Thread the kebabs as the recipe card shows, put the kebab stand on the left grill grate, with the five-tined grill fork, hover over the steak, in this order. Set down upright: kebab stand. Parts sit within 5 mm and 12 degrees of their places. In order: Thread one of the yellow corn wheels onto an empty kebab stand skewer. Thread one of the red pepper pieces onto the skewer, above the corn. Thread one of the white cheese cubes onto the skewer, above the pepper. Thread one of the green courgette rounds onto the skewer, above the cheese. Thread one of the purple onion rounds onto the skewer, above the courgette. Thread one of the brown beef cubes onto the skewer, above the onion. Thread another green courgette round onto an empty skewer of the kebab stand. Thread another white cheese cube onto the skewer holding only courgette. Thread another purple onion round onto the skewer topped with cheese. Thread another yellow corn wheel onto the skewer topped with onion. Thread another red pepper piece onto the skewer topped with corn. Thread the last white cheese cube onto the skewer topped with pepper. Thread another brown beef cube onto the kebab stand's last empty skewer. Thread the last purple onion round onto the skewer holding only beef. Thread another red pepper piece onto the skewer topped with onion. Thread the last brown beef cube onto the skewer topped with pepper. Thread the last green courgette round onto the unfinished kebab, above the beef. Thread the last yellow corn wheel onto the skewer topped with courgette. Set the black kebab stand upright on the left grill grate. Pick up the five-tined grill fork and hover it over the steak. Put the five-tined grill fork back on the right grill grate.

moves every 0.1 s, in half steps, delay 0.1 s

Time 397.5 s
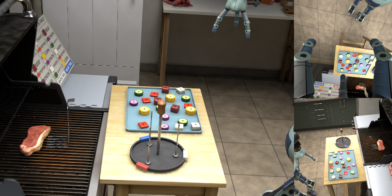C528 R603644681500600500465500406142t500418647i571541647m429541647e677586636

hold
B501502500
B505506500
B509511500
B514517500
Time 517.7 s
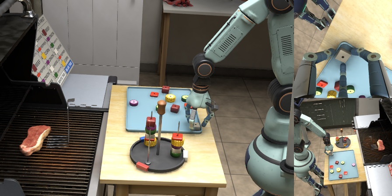C528 R563716602500600500400500491048t500468647i528516647m472516647e619587602

hold
Rt500505500i495497500
Rt500505500i495497500m504498500
Rt500505500i495497500m504498500
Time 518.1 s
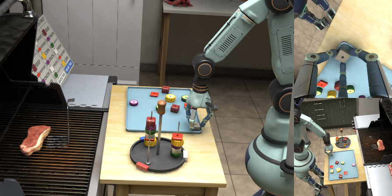C528 R563716602500600500400500491038t500473647i523514647m476514647e619587602

Rt500505500i499500500m502499500
Rt500501499i497499499m502499499
Rt500504498i493496497m506497497
Rt500507497i488493495m511494496
Rm511494496
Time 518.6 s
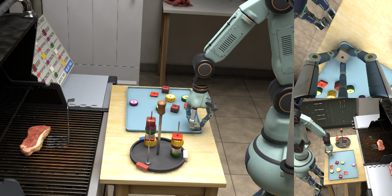C528 R563716602500600500400500491035t500476646i522513647m477513647e619587602

R500498500
R500488500
R499472499
R497448497
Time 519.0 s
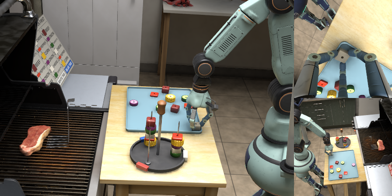C528 R563715602500600500400500491033t500477646i521512647m478512646e620587602

R496430493
R489422477500502500500
R478422460500504500500
R469430444500504500500
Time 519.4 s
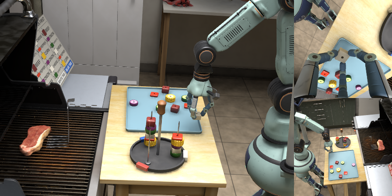C528 R561700599499600500400499492033t500477646i521512647m478512646e630585602

R464438433499506501500
R464444427499506501500
R464446427499506501500
R465446425499508501500
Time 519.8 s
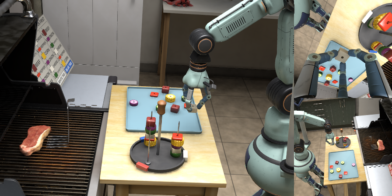C528 R554686585498600501400498496033t500477646i521512647m478512646e631585602

R465446425499508501500
R467446424499506501500
R469448427499506501500
R471450431497506503500
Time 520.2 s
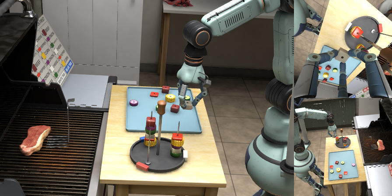C528 R547674569497600501400497502033t500477646i521512647m478512646e626586600

R475456438497504503500
R481470454499504501500
R488482470
R495490486
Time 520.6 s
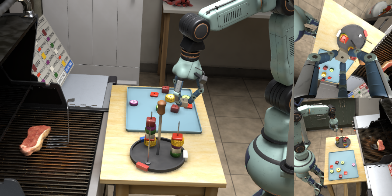C528 R542664556496600501400496505033t500477646i521512647m478512646e620587596

hold
hold
hold
hold
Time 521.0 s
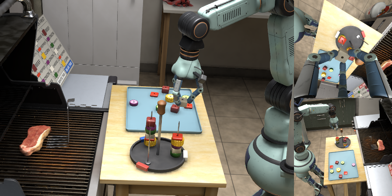C528 R541663554496600500400496506033t500477646i521512647m478512646e619587595

R500510500500496500500
R500524500500490500500i489496495m510496496
R497544500500486500500
R497558500500484500500
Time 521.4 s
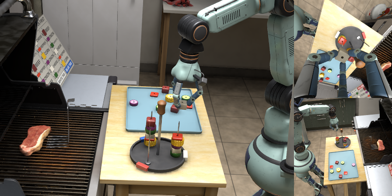C528 R541667554496600500400496501032t500477646i521512646m478512646e619587595

R499558499500490500500
R500552500501496501500
R500544500
R500540500500500500500
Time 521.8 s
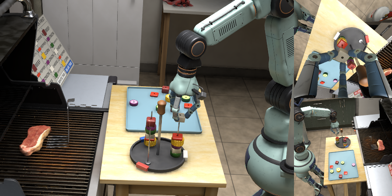C528 R541679554496600500400496494032t500477646i521512646m478512646e616588593

R501548501
R501556501
R500548500
R500534500
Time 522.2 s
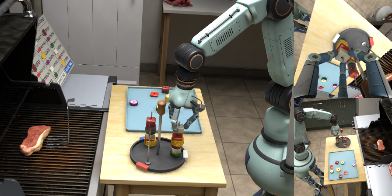C528 R541690554496600500400496494032t500477646i521512646m478512646e612589592

R500516500
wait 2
Rt500505498i492496497m508497497
Rt500502499i497499499m503499499
Rt500499500i501501500m499501500
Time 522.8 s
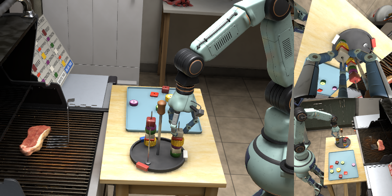C528 R541693554496600500400496494033t500477646i521512646m478512646e610590591

Rt500497500i503502500m497501500
Rt500495500i504502500m496502500
Rt500493500i505503500m495503500
Rt500495500m498502500
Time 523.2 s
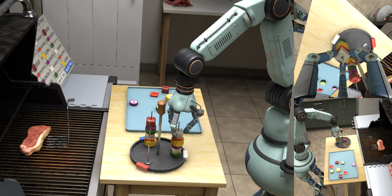C528 R541693554496600500400496494039t500474646i524514646m475514647e610590591

Ri502501500
hold
hold
R500484500t500498500i501501500m499501500
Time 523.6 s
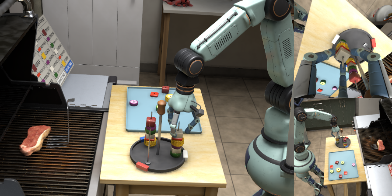C528 R541693554496600500400496494047t500469646i527516647m472516647e610590591

R500464500
R501438501
R504420507
R509426524
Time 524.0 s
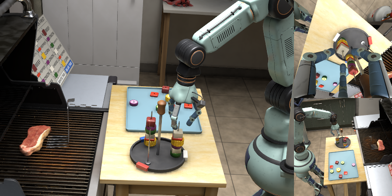C528 R541683554496600500400496494049t500467646i528516647m472516647e614589593

R513446546500502500500
R512472571500504497500
R510494592500504497500
R503510602501504499500
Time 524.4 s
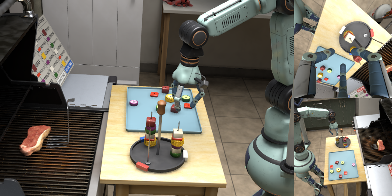C528 R543673566496600500400496496050t500467646i528517647m472516647e622586598

R497522607501504499500
R494530607501504499500
R493532606501506499500
R493530606
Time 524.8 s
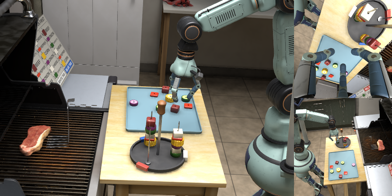C528 R543678590497600499400497499050t500467646i528517647m472517647e625586601

R493532606503504500500
R493534606503504500500
R491534607501504499500
R491532607501506499500
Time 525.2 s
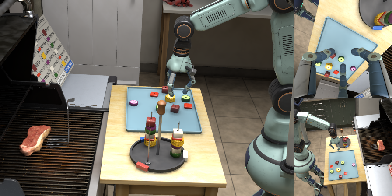C528 R541685613498600499400498502050t500467646i528517647m472517647e622586603

R491532607
R491532607503504500500
R493534606503504500500
R491534604503504500500
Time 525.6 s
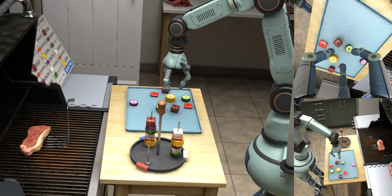C528 R539691636498600499400499506050t500467646i528517647m472517647e614589609

R491534607501504499500
R491532607501504499500
R491532604501506499500
R493532600
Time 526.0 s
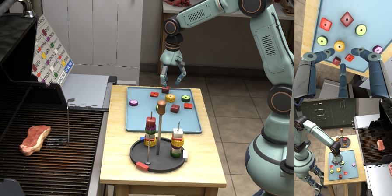C528 R537698659499600499400500509050t500467646i528517647m472517647e604595618

R493530592503504500500
R494522569
R495514544503502500500
R497508520
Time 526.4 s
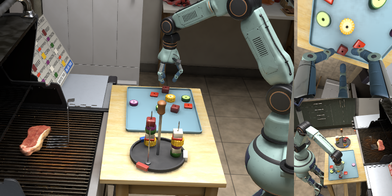C528 R536704677500600499401500511050t500467646i528517647m472517647e598602629

hold
hold
R500500500
hold
hold
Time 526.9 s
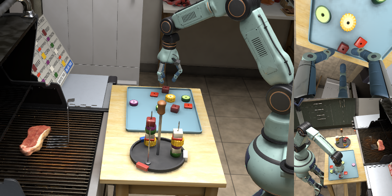C528 R535704678500600500401500512050t500467646i528517647m472517647e597603630

R500508497500496500500
R500518497500492500500
R499534499500494500500
R499544499500496500500
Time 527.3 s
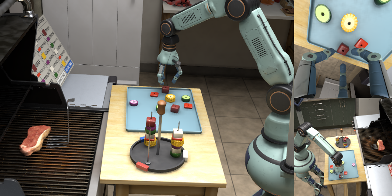C528 R535707678500600500400500508050t500467646i528517647m472517647e596603631

R499540499
R501528499
R501514499
hold
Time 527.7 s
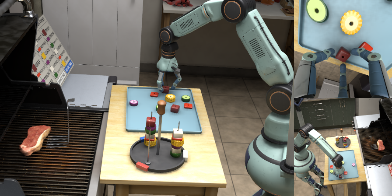C528 R535715678500600500400500507050t500467646i528517647m472517647e594606632

R500500500
hold
Rt500504500i496497500m504497500
hold
Rt500504500i496497500m504497500
Rt500504500i496497500m505498500
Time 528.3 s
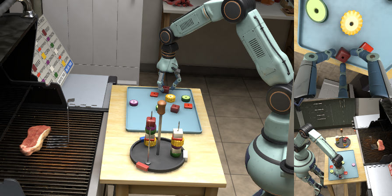C528 R535715678500600500400500507042t500471646i525514647m474514647e594606633

Rt500504500i496498500m505498500
Rt500504500i495498500m505498500
Rt500504501i500501500m500500499
Rt500502500
Rt500502499i494497498m506497498
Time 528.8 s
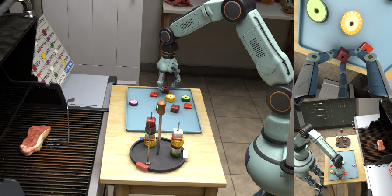C528 R535715678500600500400500507036t500475647i523513647m477513647e594606633

Rt500505497i489493495m511494496
R500498500i488493496
R500484500i490495496m510496497
R500466500
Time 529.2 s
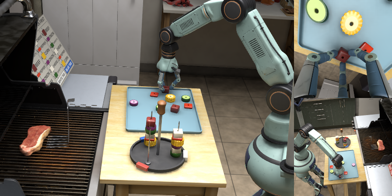C528 R535714678500600500400500507033t500476646i522511647m478512646e594606632

R497442494
R495424483
R490424454
R484440427
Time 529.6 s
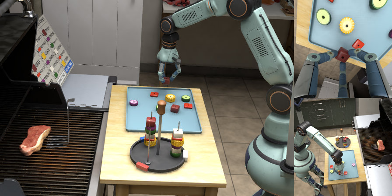C528 R535701675499600500400499507033t500476646i522511647m478512646e597602629

R480454412500500497500t500506498i489496496m510496496
R479462402
R479468399m511496496
R479468399500498500500
